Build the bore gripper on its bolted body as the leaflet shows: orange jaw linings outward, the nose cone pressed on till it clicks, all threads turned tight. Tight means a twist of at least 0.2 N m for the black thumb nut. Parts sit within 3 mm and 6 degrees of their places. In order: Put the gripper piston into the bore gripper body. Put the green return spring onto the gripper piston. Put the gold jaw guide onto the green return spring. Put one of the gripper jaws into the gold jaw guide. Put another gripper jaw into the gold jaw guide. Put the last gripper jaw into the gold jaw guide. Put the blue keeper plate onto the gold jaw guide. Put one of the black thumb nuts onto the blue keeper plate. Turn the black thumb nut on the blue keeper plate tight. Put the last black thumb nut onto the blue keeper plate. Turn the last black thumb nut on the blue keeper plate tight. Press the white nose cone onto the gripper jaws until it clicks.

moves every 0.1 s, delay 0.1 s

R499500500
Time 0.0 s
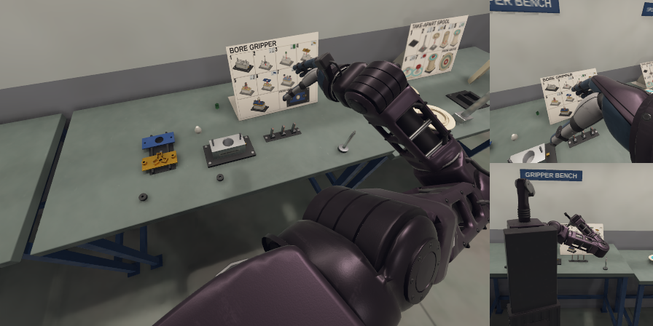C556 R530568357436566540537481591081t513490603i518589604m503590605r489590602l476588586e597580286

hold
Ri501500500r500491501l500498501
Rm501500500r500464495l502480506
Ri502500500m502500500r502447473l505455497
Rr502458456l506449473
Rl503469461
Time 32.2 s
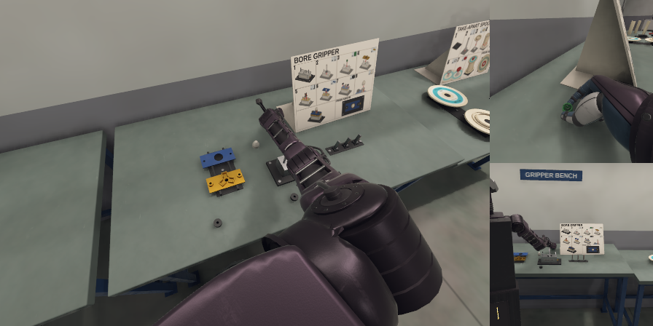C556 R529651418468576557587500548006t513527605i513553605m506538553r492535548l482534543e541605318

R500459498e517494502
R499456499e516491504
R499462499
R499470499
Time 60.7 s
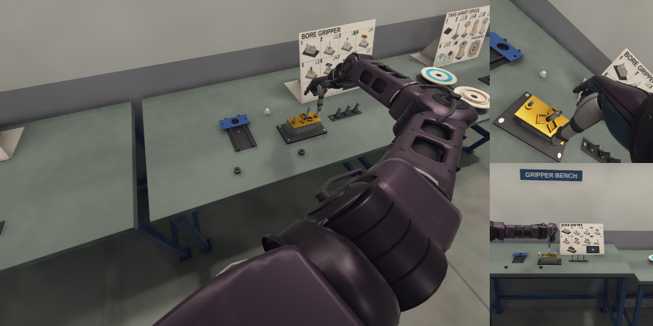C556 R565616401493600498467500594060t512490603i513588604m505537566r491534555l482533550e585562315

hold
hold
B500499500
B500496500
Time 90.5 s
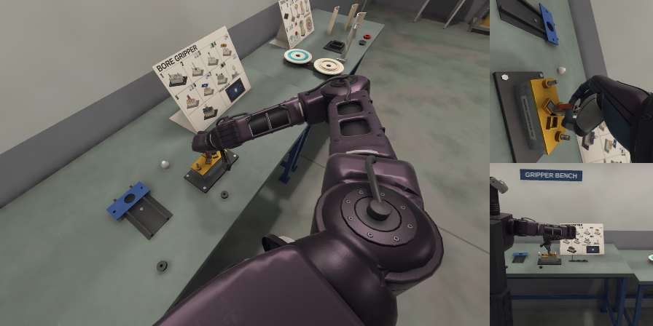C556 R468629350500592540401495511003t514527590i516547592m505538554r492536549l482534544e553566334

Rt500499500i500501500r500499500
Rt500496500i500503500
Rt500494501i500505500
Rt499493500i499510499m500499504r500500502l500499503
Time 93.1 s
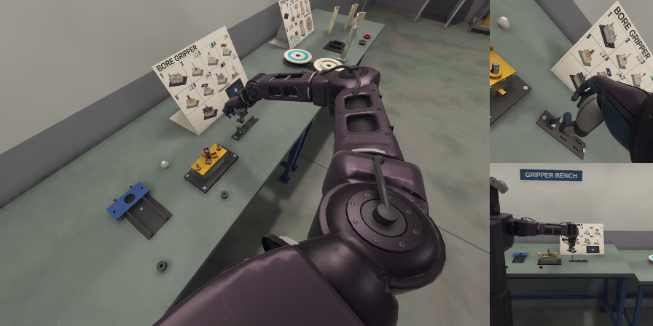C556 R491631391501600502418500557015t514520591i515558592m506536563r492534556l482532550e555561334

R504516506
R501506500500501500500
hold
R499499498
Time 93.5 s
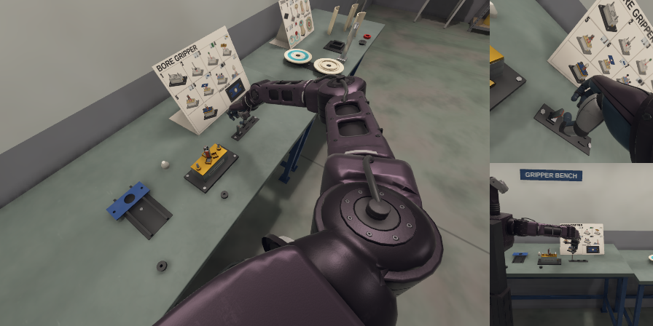C556 R493637394500600500420500560015t514520591i515558592m506536563r492534556l482532550e552566335

hold
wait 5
R500498498
hold
hold
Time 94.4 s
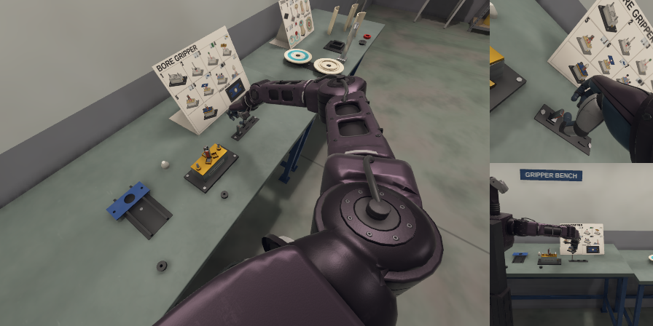C556 R493637394500600500420500560015t514520591i515558592m506536563r492534556l482532550e552566335

hold
R499509499
R499518499e492508500
R499520499
R500517499
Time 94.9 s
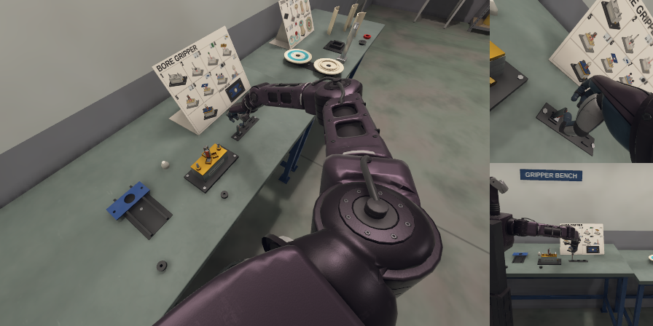C556 R493641394500600500420500559015t514520591i515558592m506536563r492534556l482532550e550568335

R500509499
R500502498
hold
Rt500505500i500495500
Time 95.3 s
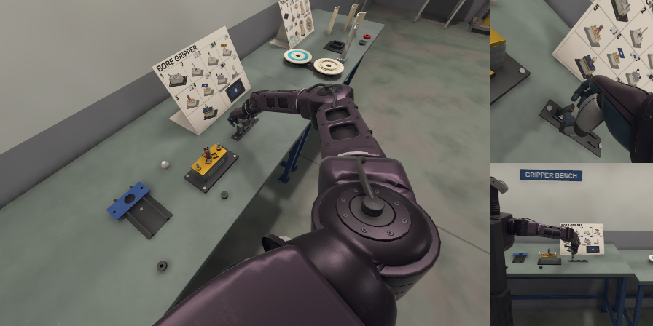C556 R493646394500600500420500560015t514520591i515558592m506536563r492534556l482532550e548571335

R500499499
Ri500495500
Ri501495500
Rt501502500i501495500
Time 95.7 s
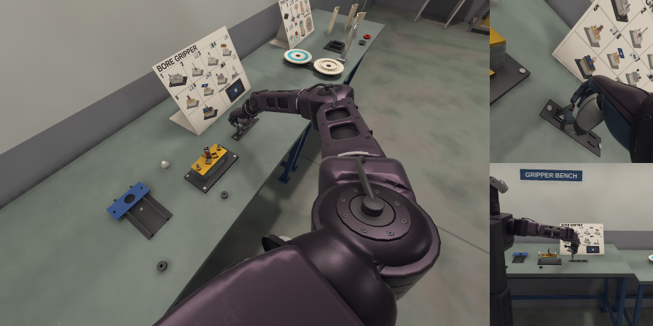C556 R493646394500600500420500560008t514524591i515553592m506536563r492534556l482532550e548571335

Rt500502500i500495500
Rt500503500i500495500
Rt500499499i500499499
Rt500501499i500497498m500500499r500500499l500501499
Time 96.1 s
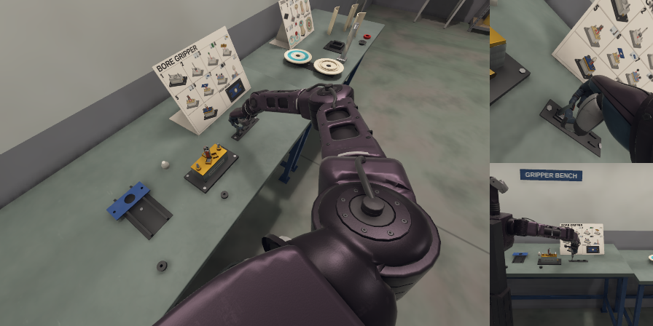C556 R493646394500600500420500560004t514526591i515548592m506536563r492534556l482532550e548571335

Rt501503498i501496497m500500497r500500497l501500498
Ri501497498l501500498
Rt501505498i501496498m500500497r500500497l501500498
Rm500500497l500500498
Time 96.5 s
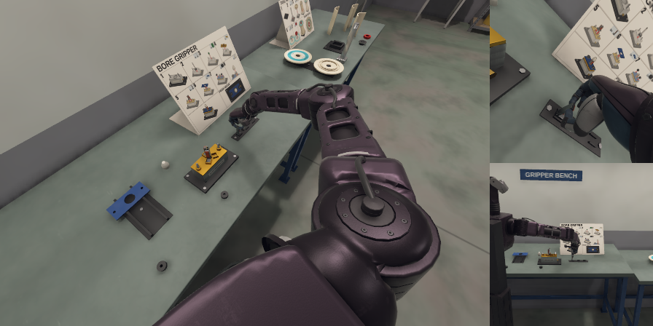C556 R493646394500600500420500560003t515526590i516547591m506537560r492533554l483533549e548571335

Rr500500498l500500498
Rt500504499m500500497r500500498l500500498
R499497498
R499485498
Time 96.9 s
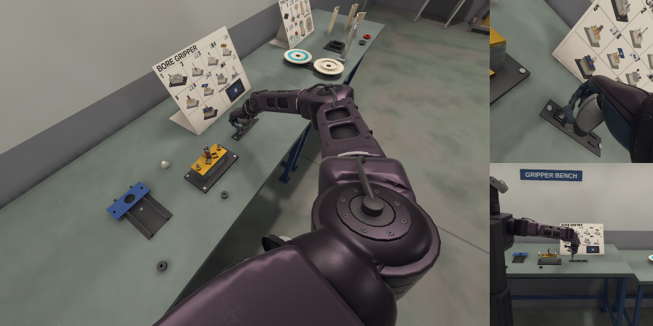C556 R493646394500600500420500560003t515527590i516547591m506537557r492533551l482533546e548571335

R499470496501502500500m500501498r500501498l500501499
R498460489500507500500
R494457481500511500500
R490460471499514500500
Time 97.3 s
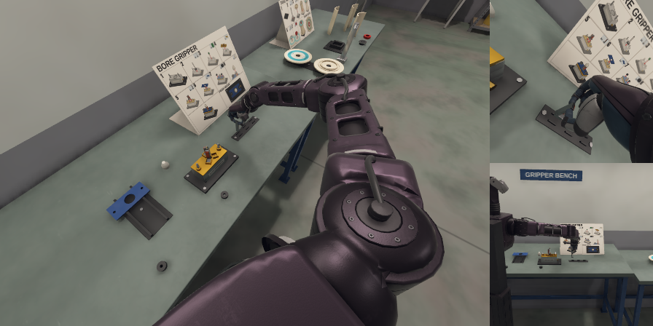C556 R492635392500600500422500563003t515527590i516547591m506537554r492534549l482534545e553563335

R488467463499515500500
R486475459500515500500r499501499l500501499
R483482456500515500500
R481489455499515500500
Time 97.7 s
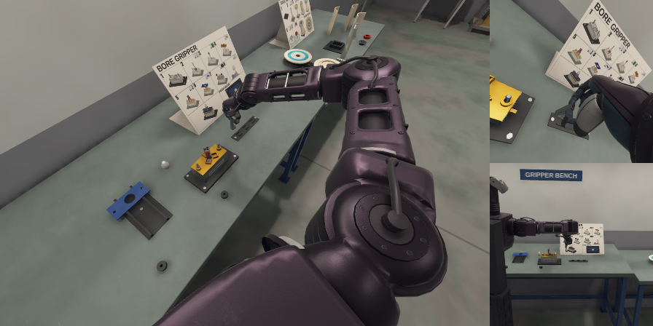C556 R488621379500600500437500578003t515527590i516547591m506538554r492534549l482534544e560556333

R479495454499515500500e488501505
R477504457499513500500e478504508
R477512462500511499500e472509509
R480517474500507499500e475511507
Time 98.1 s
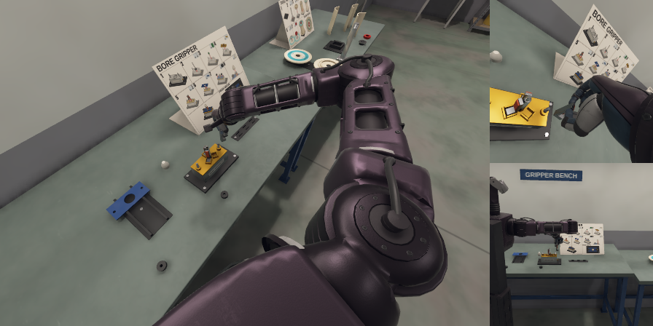C556 R479619361499600500454499589003t515527590i516547591m506538554r491535548l482535544e556556335

R484517486e480508505
R492511495499500500500e490505502
R497504498
hold
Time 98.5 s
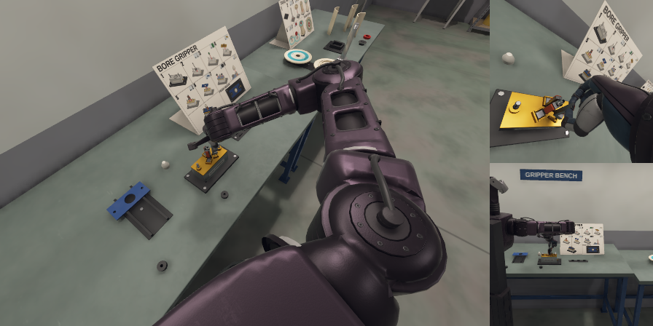C556 R473625354500600500460500592003t515527590i516547591m506538554r491535548l482535544e548560337

hold
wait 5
R500500499
hold
hold
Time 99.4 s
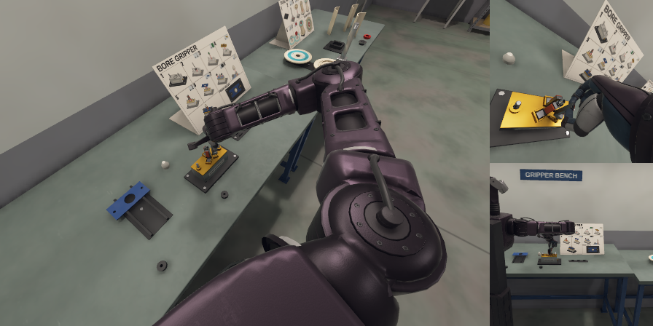C556 R473626354500600500460500591003t515527590i516547591m506538554r491535548l482535544e547560337

R500499499
hold
R499499499501501500500
R496499497503502498500
R493499495505503496500
R494501495504503496500
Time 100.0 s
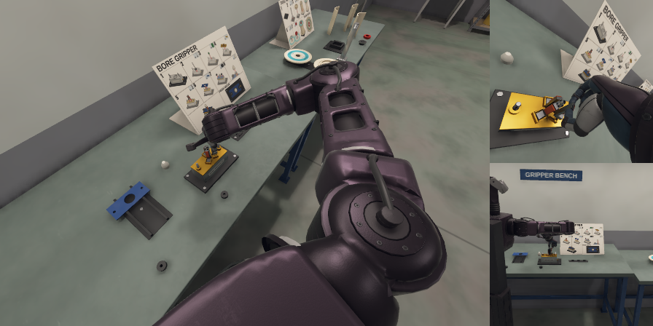C556 R472625353502600502461499592003t515527590i516547591m506538554r491535548l482535544e546560337

R497502497
R500503499
R500503499
R500504499
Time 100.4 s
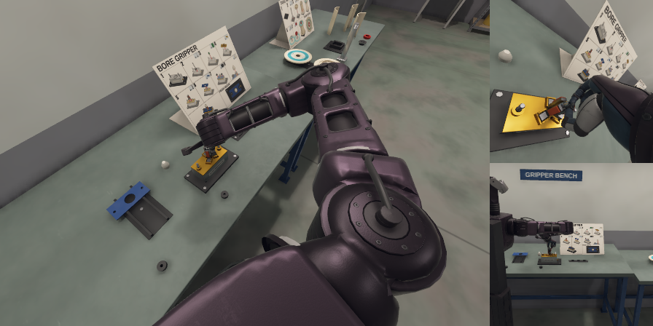C556 R472627353505600505463497593003t515527590i516547591m506538554r491535548l482535544e542561338

R499505499
hold
hold
hold
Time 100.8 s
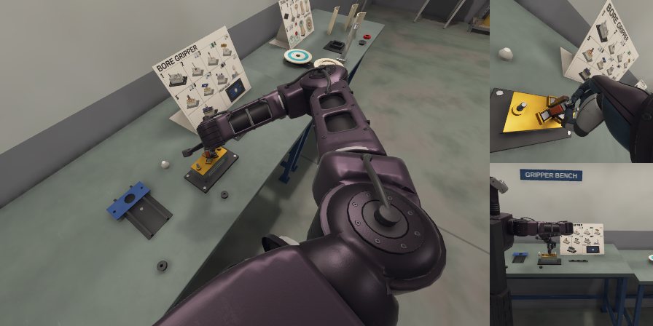C556 R472628353505600505463497593003t515527590i516547591m506538554r491535548l482535544e542562338

R500501498500498500500t502508496i501492496m500500501
R500503498500496500500t502514493i502487493
R500503499t502517491i503485491m500500499r500501500
Rt501513493i502489493m500500499
R500501499t500504498i500496498r500500499
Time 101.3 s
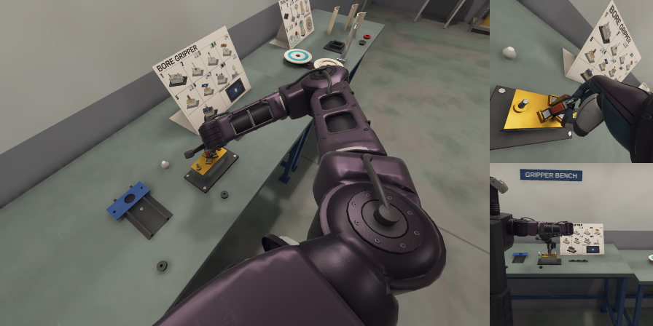C556 R472629353504600505460497592003t515527590i516547592m506538555r491535548l482535544e543563338

Rt500498500i499501500m500500501r500499500
Rt500496500i499503500
Rt500494501i499506499
Rt500493501i499510499m500499504r500499502l500500502
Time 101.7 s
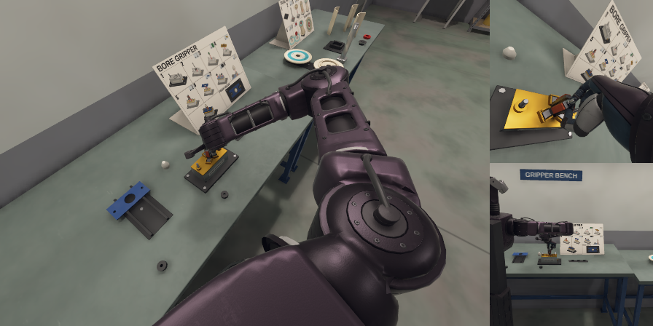C556 R472630353504600505460497592005t515525590i515548592m506538554r491535548l482535544e543563338

R499499499t500498500i499507500m500500505r500499505l500498504
Rt500501500m500500505
Rm500500504r500500503l500500502
Rr500501503l501500501
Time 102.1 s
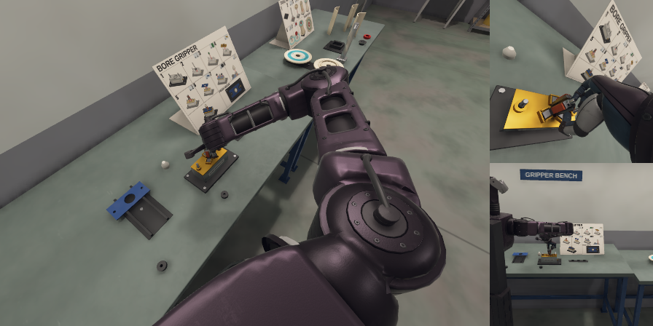C556 R472630353504600505460498592014t515521591i514557591m506537559r491533552l482533547e543563338

Rr500500502l501500501
Rr500500502l500500501
Rl500500501
R500497499l500500501
R500485499
R498472498
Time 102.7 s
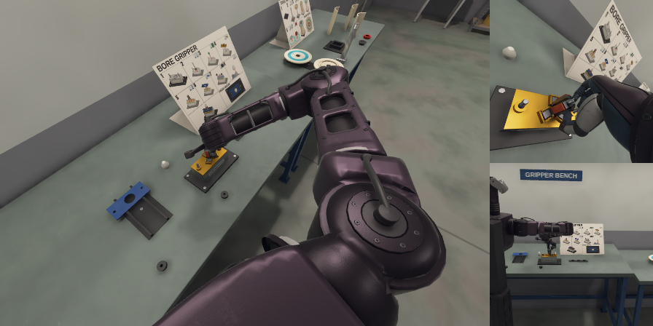C556 R472629353504600505460498592013t515522591i514557591m506537562r491534555l482533549e543563338

R490471493500499500500e496481503
R480478488500497500500e481479504
R466489481500494500500e465479505
R455498476499491500500e455488503
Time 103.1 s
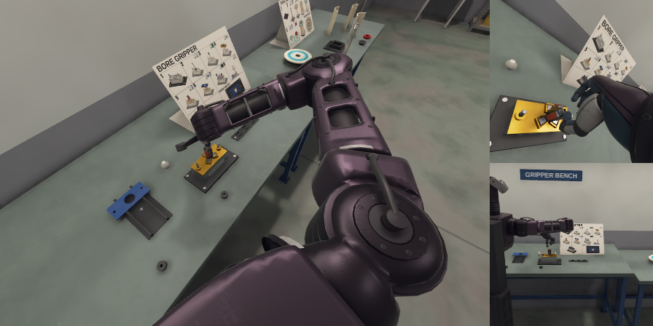C556 R467620351504600505458497591013t515522591i514557591m506537562r491534555l482533549e540556339

R450504474499489500500e453498500
R450506474499489501500e455504497
R451509473499489501500e456509494
R451510473499489501500e459511492
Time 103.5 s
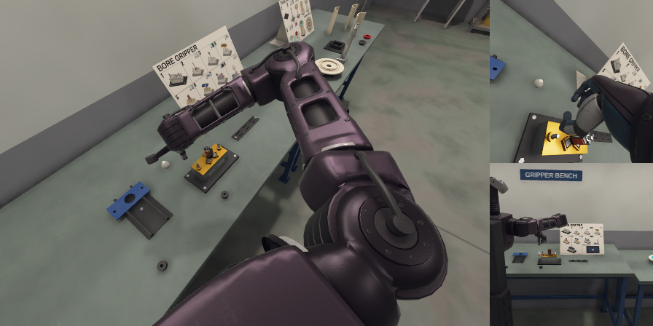C556 R448620341503600504446498584013t515522591i514557591m506537562r491534556l482533549e521553339

R451513473499488501500e459512489
R452515473499488502500e459512486
R452516474498489502500e463518484
R452517474499489501500
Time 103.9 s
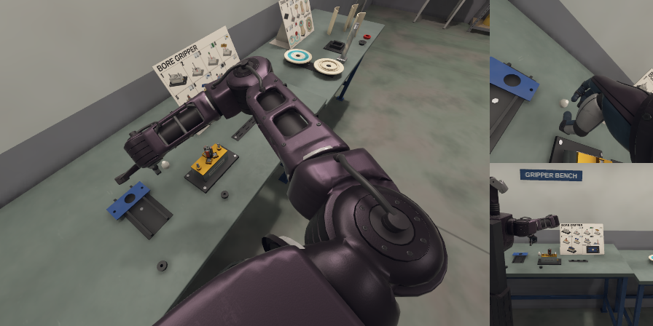C556 R427625330502600502432499574013t515522591i514557591m506537562r491534556l482533549e503558334

R454521475499489501500
R457524476499490501500
R467526481499493501500
R479525488500496501500
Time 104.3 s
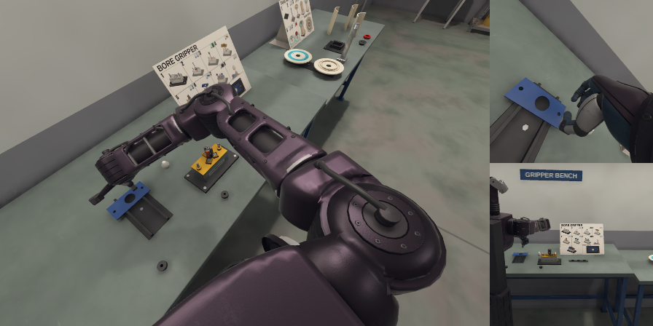C556 R408634320501600500422501562013t515522591i514557591m506537562r491534556l482533549e487567325

R490516494
hold
hold
R501500500
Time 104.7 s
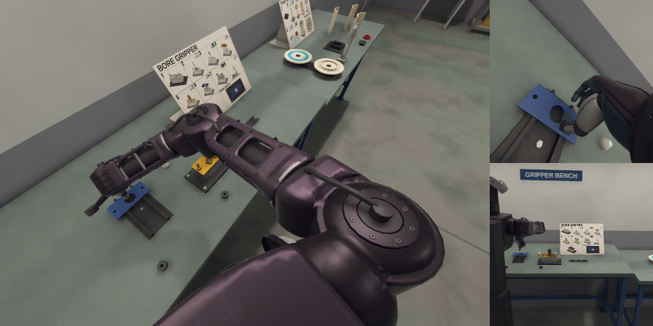C556 R402641317500600500420500560013t515522591i514557591m506537562r491534556l482533549e482572320

hold
Rt500498503i500503505m499500504
Rt500490510i500513512m499503519
Rt500477513i502524513m499522537
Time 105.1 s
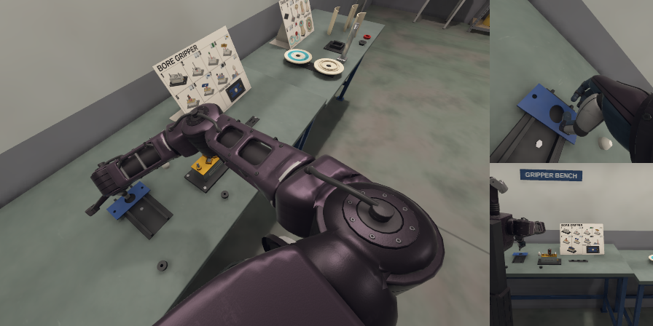C556 R402641317500600500420500560015t515520593i514559595m505536565r491534556l482533549e482572320

Rt499474509i503524507m500544537
Rt499479502i505517500m500547522
Rt498489500i504508499m502532506
Rt499495499m501515500
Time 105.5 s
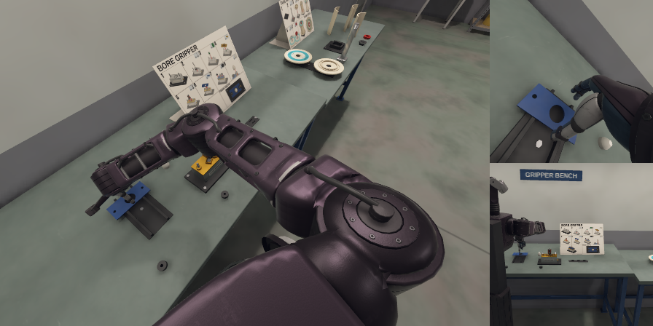C556 R402641317500600500420500560078t514493604i518587605m504581606r491534556l482533549e482572320

hold
hold
hold
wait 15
R500508499t500505501i500496501m500496500e497502497
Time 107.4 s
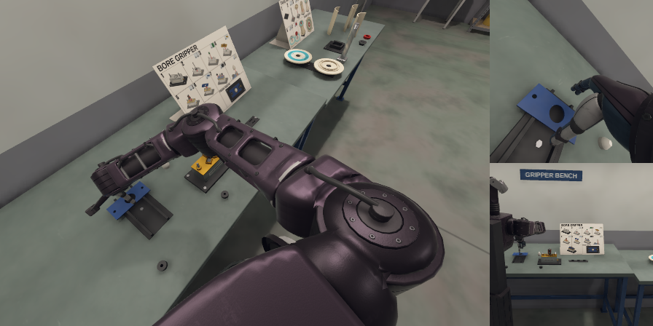C556 R402641317500600500420500560081t513489603i519589604m505590606r491534556l482533549e482572320

R501516498t500507501i500493501m500495500
R501515498
R500510499m500496500
R500507499t500505501i500499500m500499500
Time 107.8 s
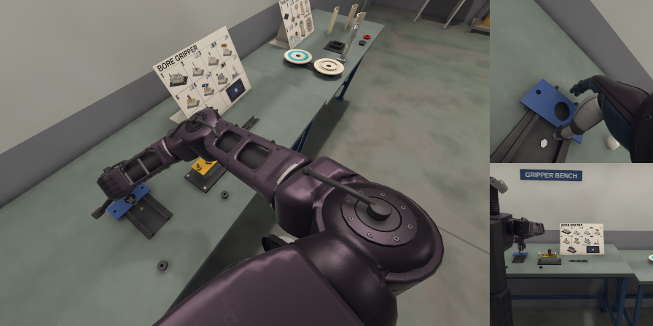C556 R402646317500600500420500560075t513496604i519582605m505585605r491534556l482533549e482575319

R500507499t499501500m500497500
R500507499
R500506499t500498500
R500504499
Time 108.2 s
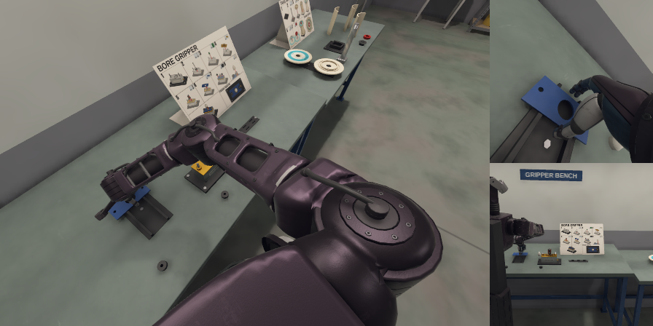C556 R402650317500600500420500560071t512498604i519582605m505582605r491534556l482533549e481577317

hold
hold
Rt500505500i501495500m500495500
hold
Ri500495500m500495500
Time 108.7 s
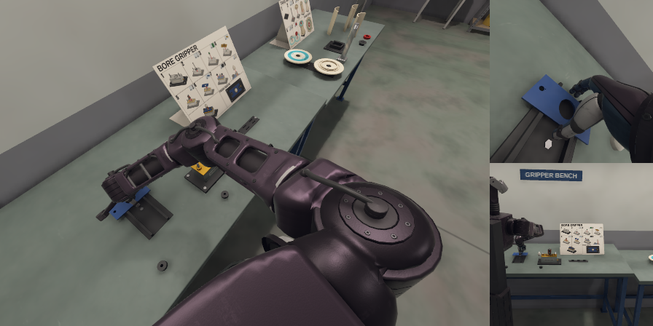C556 R402650317500600500420500560070t513498605i520580605m505581605r491534556l482533549e481578317

Rt500504500i500495500m500495500
Rt500504500i500495500m500495500
Rt500504500i500495500m500495500
Rt500499500i500499500m500500499
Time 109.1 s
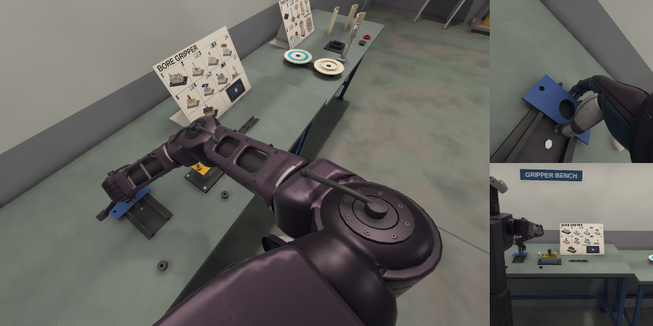C556 R402650317500600500420500560058t513503605i520574605m505574606r491534556l482533549e481578317

Rt500505500i500498500m500498499r500500499
Rt500509500i500497500m500497499r500500497l500500498
Rm500497500l501500498
Ri499495500m500496500
Rr500500498l501500498
Rr500500498
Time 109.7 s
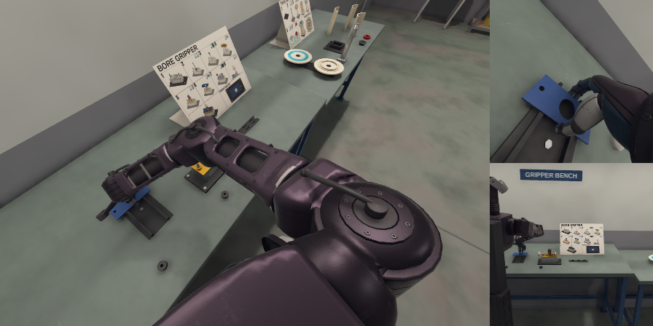C556 R402650317500600500420500560056t513504604i520573605m505573605r492534553l482533547e481578317

R501496499r500500498l500500498
R503481500
R507465502r500501498l500501498
R516455508e517468524
